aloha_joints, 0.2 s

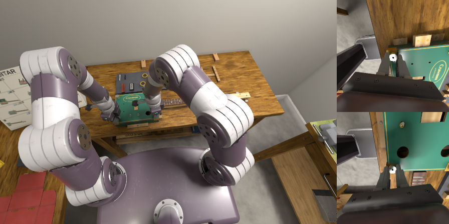R joints -32 29 37 90 -1 25 114, 384 9 70, 0 -1 -100, 99 15 0, 20. L joints 6 22 40 101 1 17 -114, 383 224 70, -1 0 -100, 95 -30 -1, 21. Torso joints 800. Base. Camera 6 -8 788, 47 -7 -88, -14 -99 0
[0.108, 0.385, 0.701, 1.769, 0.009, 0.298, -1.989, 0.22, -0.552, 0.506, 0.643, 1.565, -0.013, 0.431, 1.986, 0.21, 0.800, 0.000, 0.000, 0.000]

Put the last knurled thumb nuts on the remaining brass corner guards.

[0.111, 0.378, 0.709, 1.778, 0.001, 0.281, -2.523, 0.00, -0.554, 0.498, 0.651, 1.570, -0.016, 0.422, 2.533, 0.00, 0.800, 0.000, 0.000, 0.000]
